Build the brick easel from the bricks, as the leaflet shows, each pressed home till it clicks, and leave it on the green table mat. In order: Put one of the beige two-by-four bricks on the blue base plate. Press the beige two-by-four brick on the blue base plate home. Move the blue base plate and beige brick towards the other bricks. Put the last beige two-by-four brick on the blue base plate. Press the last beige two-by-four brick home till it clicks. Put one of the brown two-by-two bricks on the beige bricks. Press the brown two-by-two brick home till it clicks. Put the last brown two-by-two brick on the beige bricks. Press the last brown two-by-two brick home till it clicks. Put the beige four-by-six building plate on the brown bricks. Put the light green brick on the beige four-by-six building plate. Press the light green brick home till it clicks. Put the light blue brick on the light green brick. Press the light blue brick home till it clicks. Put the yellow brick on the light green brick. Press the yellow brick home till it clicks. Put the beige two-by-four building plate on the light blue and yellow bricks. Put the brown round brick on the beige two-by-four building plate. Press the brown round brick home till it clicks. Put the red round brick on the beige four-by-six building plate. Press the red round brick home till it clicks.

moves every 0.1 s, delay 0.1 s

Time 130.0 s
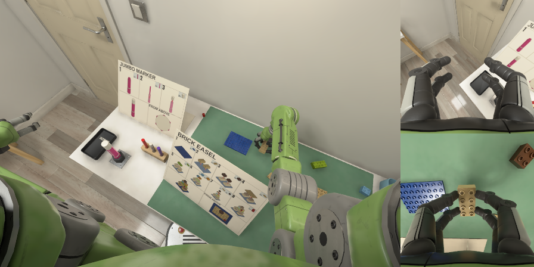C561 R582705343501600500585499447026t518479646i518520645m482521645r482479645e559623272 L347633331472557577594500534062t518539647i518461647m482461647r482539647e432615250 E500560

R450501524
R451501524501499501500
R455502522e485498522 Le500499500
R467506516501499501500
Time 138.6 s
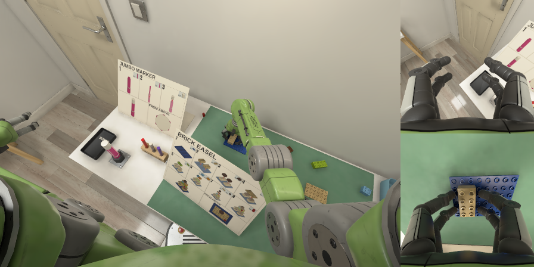C561 R545715360500600500587500450043t518471647i518529647m482529647r482471647e549621289 L347632331473557577594500533062t518539647i518461647m482461647r482539647e432614250 E500560

Rt500503500i500497500m500497500r500503500
Rt500506500i500495500m500495500r500506500
Rt500506500i500495500m500495500
Rt500506500i500499500m500499500r500501500
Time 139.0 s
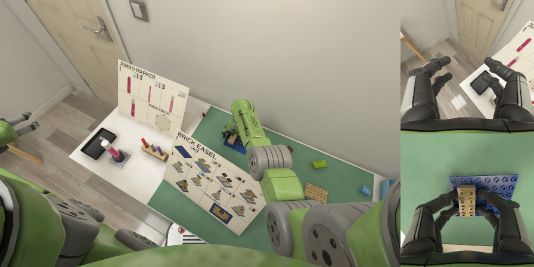C561 R545714360500600500587500450036t518475647i518527647m482528647r482472647e549621289 L347632331473557577594500533062t518539647i518461647m482461647r482539647e432614250 E500560

Rt500504498i500495498m500494498r500505498
Rt500506497i500491497m500490497r500508497
Rt500507498i500490497m500487497r500510497
Rt500507499i500490498r500509498
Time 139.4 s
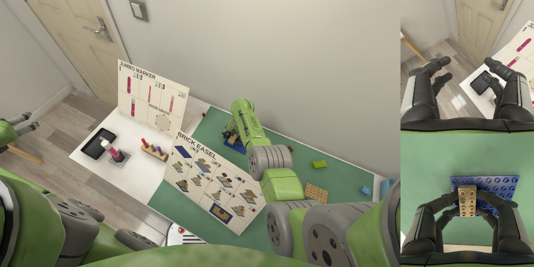C561 R545715360500600500587500450028t518479646i518523646m482522646r482478645e549621289 L347632331473557577594500533062t518539647i518461647m482461647r482539647e432614250 E500560

Rt500508498i500489498m500491498r500510498
R500496499t500509497i500488497m500490497r500511497
R501493499i500486496m500488496r500512496
R501488499t500510497i500485495m500486496r500513496
R501485499t500511496i500484494m500485495r500514495
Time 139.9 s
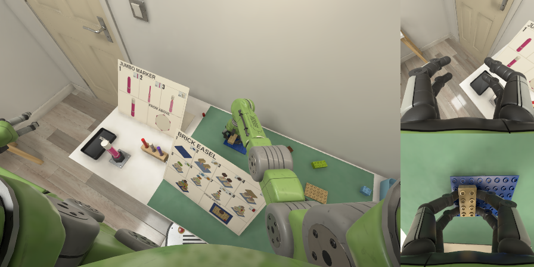C561 R545713360500600500587501450027t518479646i518522646m482522646r482479646e549621289 L347632331473557577594500533062t518539647i518461647m482461647r482539647e432614250 E500560

R500482499t500512496i500483494m500484495r500515495
R500481499t500513495i500481493m500483494r500517494e500497497
R501484499t500514495i500480493m500482494r500518494e500498498
R501488499i500479492m500481493r500519493e500498500
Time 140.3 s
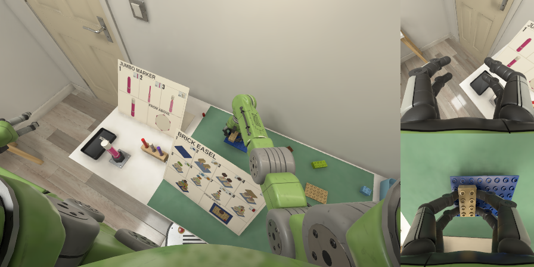C561 R545706360500600501587501450026t518479646i518522646m482521646r482479646e549619286 L347632331473557577594500533062t518539647i518461647m482461647r482539647e432614250 E500560

Rt500515494i500478491m500479492r500520492
R501498499t500516494i500477491m500478492r500521492
R501499499t500517493i500475490m500477491r500523491
Rt500518493i500474489m500476490r500524490
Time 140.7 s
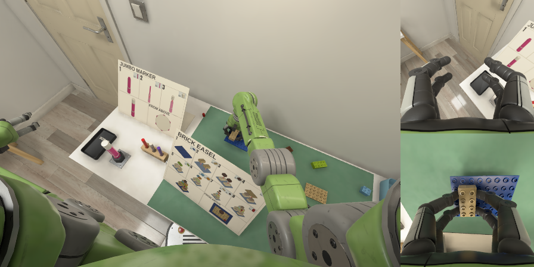C561 R545704360500600500587500450026t518480646i518522646m482521646r482479645e549619286 L347632331473557577594500533062t518539647i518461647m482461647r482539647e432614250 E500560

R502498499500499500500t500519492i500473488m500475489r500525489
R510492500500496500500i500472488m500473489r500526489
R520484501500492500500t500520492i500471487m500472488r500527488
R531477500500487500500t500521491i500470486m500472487r500528487
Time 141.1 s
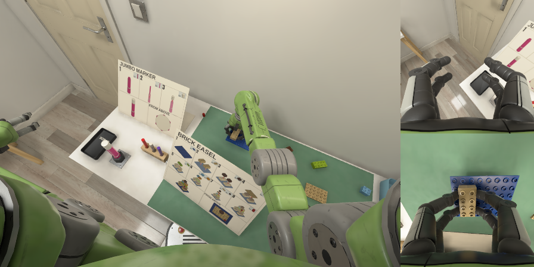C561 R548702360500600500589500454025t518480646i518521646m482521646r482479645e550619285 L347632331473557577594500533062t518539647i518461647m482461647r482539647e432614250 E500560

R539474498500483500500
R542481488500482500500
R541493477500482499500
R537508466499484499500
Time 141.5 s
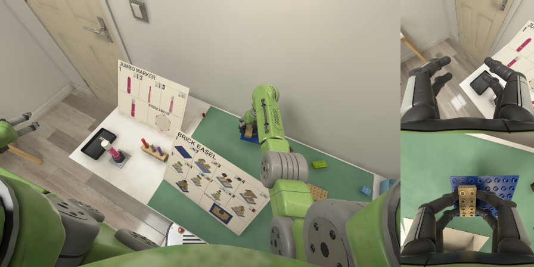C561 R564693357499600501597501476025t518480646i518521646m482521646r482480645e555617282 L347632331473557577594500533062t518539647i518461647m482461647r482539647e432614250 E500560

R532517460499487500500
R528522457500488500500
R526523459500489499500
R521525467500491499500
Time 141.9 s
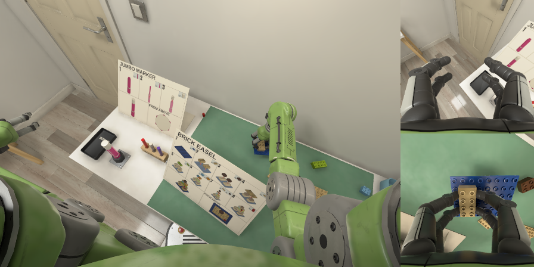C561 R577700341499600501600501496025t518480646i518521646m482521645r482480645e558622269 L347632331473557577594500533062t518539647i518461647m482461647r482539647e432614250 E500560

R514527478500494500500
R507526488
R502522496500499499500
R500516499
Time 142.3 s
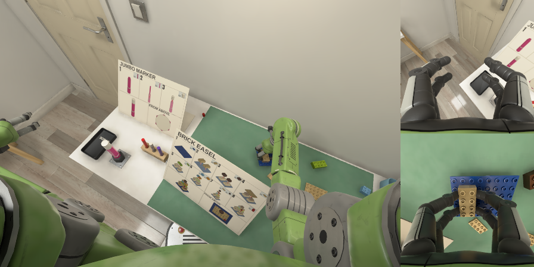C561 R582711333499600501600501504025t518480646i518521646m482521645r482480645e558627263 L347632331473557577594500533062t518539647i518461647m482461647r482539647e432614251 E500560

R500510499
R500504499
hold
hold
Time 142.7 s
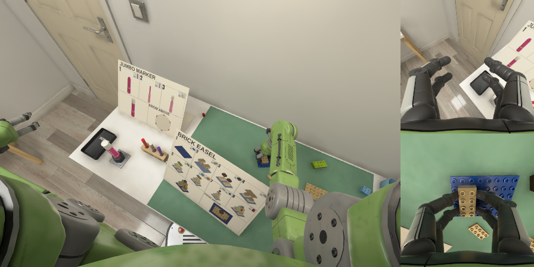C561 R582715333500600501600500504025t518480646i518521646m482521645r482480645e559629263 L347632331473557577594500533062t518539647i518461647m482461647r482539647e432614250 E500560

hold
Rt500516494i500477491m500478492r500522492
Rt500505498i500492498m500492498r500508498
Rt500499500i500501500m500501500r500499500
Rt500499500i500501500m500501500r500499500
Rt500499500i500501500m500501500r500499500
Rt500498500i500502500m500502500r500498500
R501501499t500494500i500505500m500506500r500494500
Rt500490500i500510500m500511500r500489500
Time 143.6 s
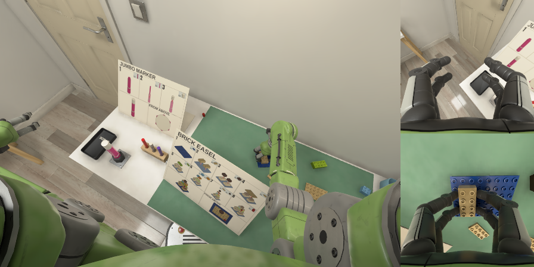C561 R582715333500600501600500504032t518477646i518524646m482524646r482477646e558629263 L347632331473557577594500533062t518539647i518461647m482461647r482539647e432614251 E500560

Rt500491501i500512501m500512501r500487501
Ri500511501m500511501r500488501
Ri500503500m500503500r500496500
Ri500498500m500499500r500502500
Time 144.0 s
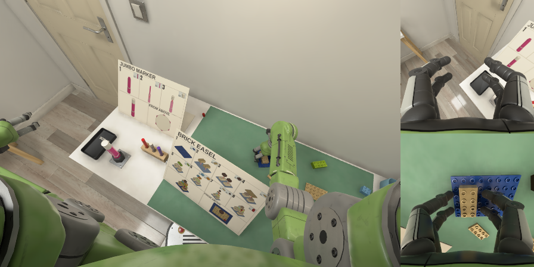C561 R582716333500600501600500504053t518467647i518536647m482536646r482463646e558629263 L347632331473557577594500533062t518539647i518461647m482461647r482539647e432614251 E500560

Rm500497500
hold
hold
R500490499e499500498
R500480499e499498496
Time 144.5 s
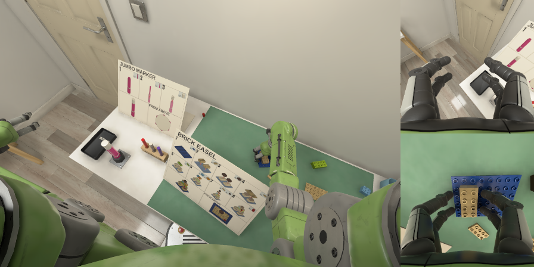C561 R582715333500600501600500504051t518467647i518534647m482533646r482466646e558629263 L347632331473557577594500533062t518539647i518461647m482461647r482539647e432614251 E500560

R500477499
R500480499
R500489499
hold
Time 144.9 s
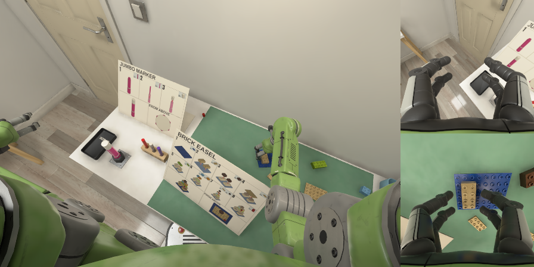C561 R582707333500600501600500504051t518467647i518533647m482533646r482466646e558628261 L347632331473557577594500533062t518539647i518461647m482461647r482539647e432614251 E500560

R501500500
hold
B500500499
B499499492
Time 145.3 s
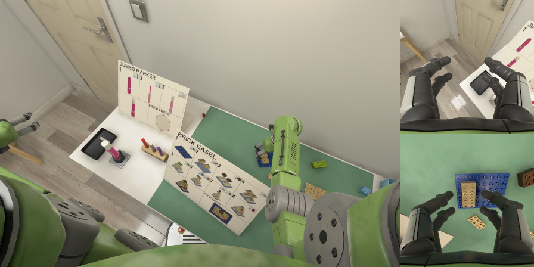C561 R582706333500600501600500504051t518467647i518533647m482533646r482466646e558627261 L347632331473557577594500533062t518539647i518461647m482461647r482539647e432614250 E500560

B497497479
B494494464
B492492450
B490491440
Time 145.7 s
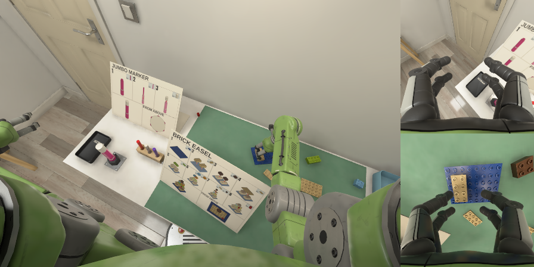C561 R583706333501600500600499504051t518467647i518533647m482533646r482466646e559627261 L347633331473557577594500533062t518539647i518461647m482461647r482539647e433614250 E500560

B489490432
B488489428
B488489427
B488490430
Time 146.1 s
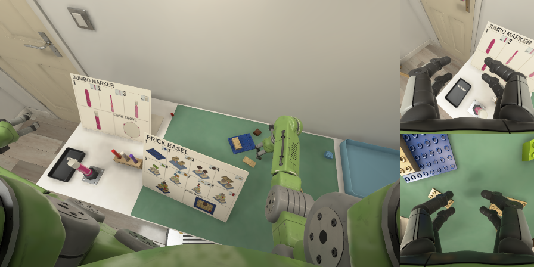C561 R582707333500600501600500504051t518467647i518533647m482533646r482466646e559627259 L347632331473557577594500533062t518539647i518461647m482461647r482539647e433614251 E500560

B489490436
B491491445
B494494458
B496496472
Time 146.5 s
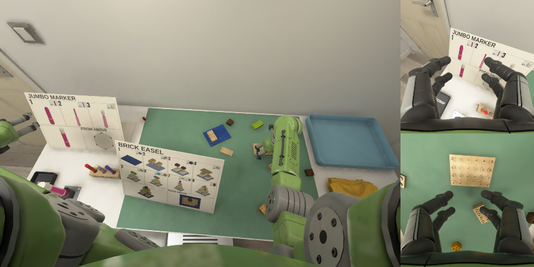C561 R582707333500600501600500504051t518467647i518533647m482533646r482466646e559627260 L347632331472557577594500534062t518539647i518461647m482461647r482539647e433614251 E500560

B498498487
hold
hold
hold
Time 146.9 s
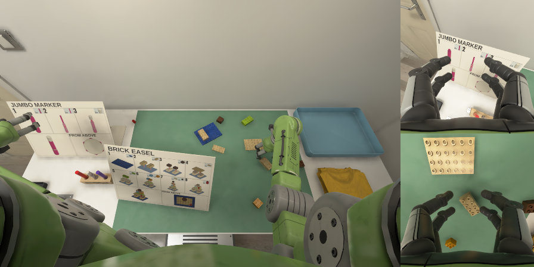C561 R582707333500600501600500504051t518467647i518533647m482533646r482466646e557627262 L347632331472557577594500534062t518539647i518461647m482461647r482539647e431614251 E500560

hold
hold
hold
hold
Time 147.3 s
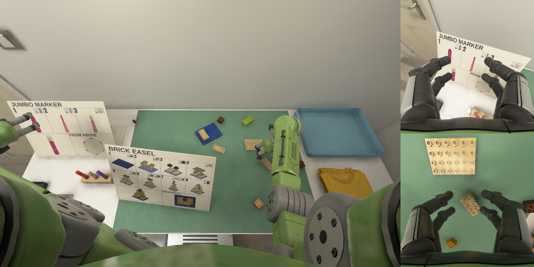C561 R582706333500600501600500504051t518467647i518533647m482533646r482466646e558627261 L347632331473557577594500533062t518539647i518461647m482461647r482539647e432614250 E500560

hold
R503501500503498500500t500498500i500502500m500502500r500498500
R506502501507495501500t500494500i500505500m500506500r500495500
R509503501511493502500i500505500
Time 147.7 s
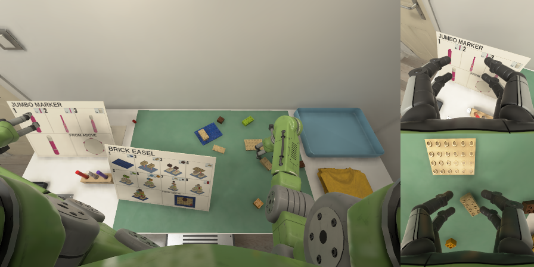C561 R582707333500600501600500504051t518467647i518533647m482533646r482466646e558627261 L347632331473557577594500533062t518539647i518461647m482461647r482539647e432614250 E500560

R511504502514491502500
R511504501515490502500
R509502501515490503500
R507500499515491503500
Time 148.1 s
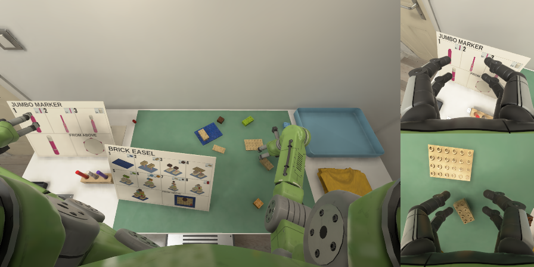C561 R586708335496598520598501518061t518461647i518538647m482539646r482462646e557630254 L347632331473557577594500533062t518539647i518461647m482461647r482539647e432614251 E500560

R505498498515490504500
R503496497515490505500
R501494495515490505500
R499493493515490505500
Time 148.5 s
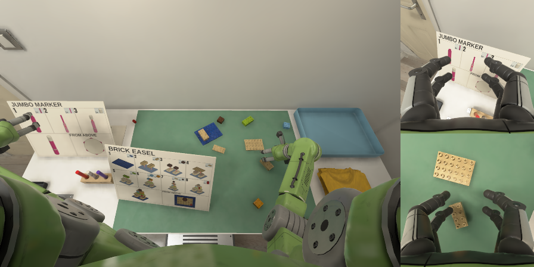C561 R588707335486591539595501532061t518461647i518538647m482539646r482462646e556633248 L347633331473557577594500533062t518539647i518461647m482461647r482539647e432614251 E500560

R498492490515490506500
R497489488514490507500
R495489487513490507500
R495491487512491507500
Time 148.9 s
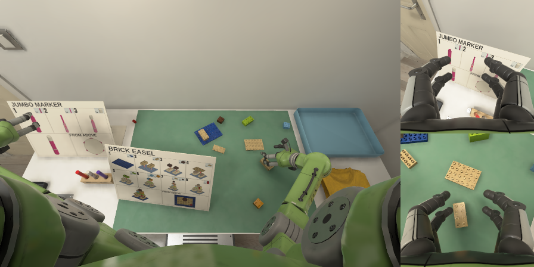C561 R587703332472579555589500546061t518461647i518538647m482539646r482462646e554634244 L347632331473557577594500533062t518539647i518461647m482461647r482539647e432614251 E500560

R495497488511492507500
R497507492507495504500
R500514497
R501511499
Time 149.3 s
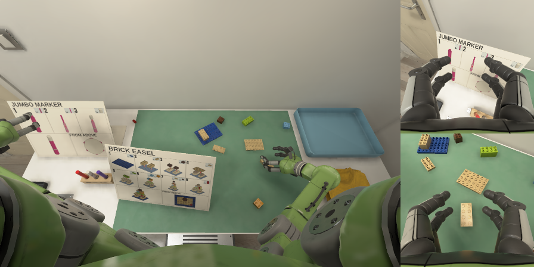C561 R584702328460567562583499555061t518461647i518538647m482539646r482462646e554635243 L347632331473557577594500533062t518539647i518461647m482461647r482539647e432614251 E500560

R500505499500500501500
hold
hold
R499508497t500503500i500497500m500497500r500503500
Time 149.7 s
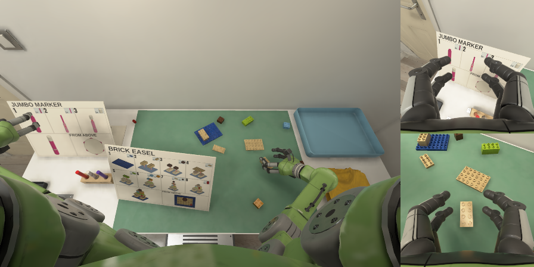C561 R584705328459567562583500555061t518461647i518538647m482539646r482462646e554636244 L347632331473557577594500533062t518539647i518461647m482461647r482539647e432614251 E500560

R499518496t500509500i500492500m500492500r500508500
R499521497499500500500t500512500i500488500m500488500r500512500
R501517499t500513499i500488500m500488500r500512500
R500510499t500506500i500489500m500489500r500511500
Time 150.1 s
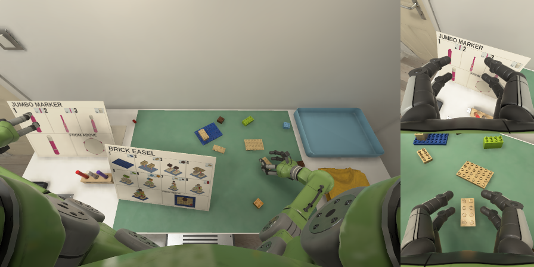C561 R584711327459567562583500555047t518469647i518532647m482532646r482469646e555637244 L347632331473557577594500533062t518539647i518461647m482461647r482539647e432614251 E500560

Rt500506500i500495500m500495500r500504500
Rt500501500i500499500m500499500
Rt500507498i500491497m500491497r500509497
Rt500513495i500480493m500481493r500519493
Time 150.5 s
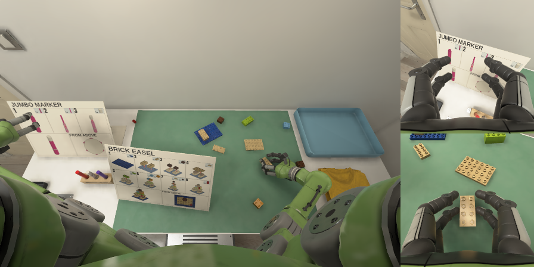C561 R584714327459567561583500555029t518478647i518523647m482524647r482477646e556638245 L347632331473557577594500533062t518539647i518461647m482461647r482539647e432614251 E500560

Rt500518493i500475489m500474489r500526489
Rt500511496i500485494m500477492r500522492
Rt500489504i500516506m500500501r500500501
Rr500500502
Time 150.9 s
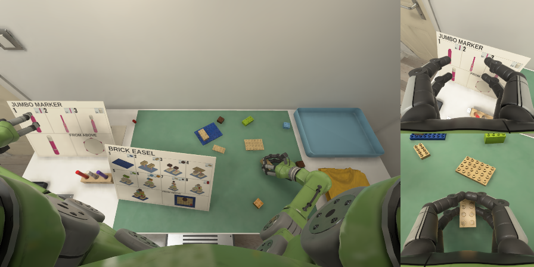C561 R584714327459567561583500555000t518492642i518504640m482521645r482479645e556638245 L347632331473557577594500533062t518539647i518461647m482461647r482539647e432614251 E500560

Rt500490504m500499501
R500496499
R501491499
R501485499m500497500r500503499
